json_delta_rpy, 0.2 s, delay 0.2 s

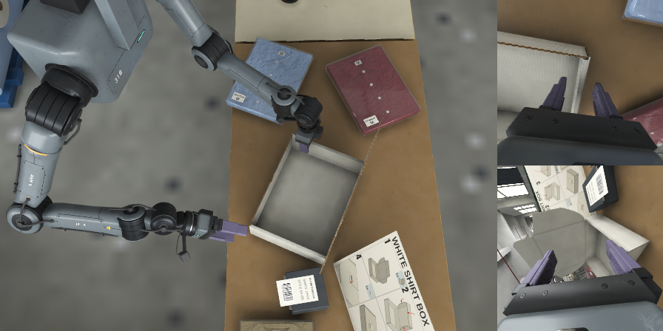R 487 -294 245, 88 23 -42, -41 -10 -91, 94. L 568 116 87, 6 0 -100, 8 100 1, 50. Base. Camera 717 -582 1603, -19 34 -92, 93 37 -5

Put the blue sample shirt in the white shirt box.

{"left": {"position": {"x": -8.2, "y": 10.2, "z": 13.2}, "rotation": {"roll": 2.5, "pitch": -2.4, "yaw": -5.1}, "grip": 0.61}}
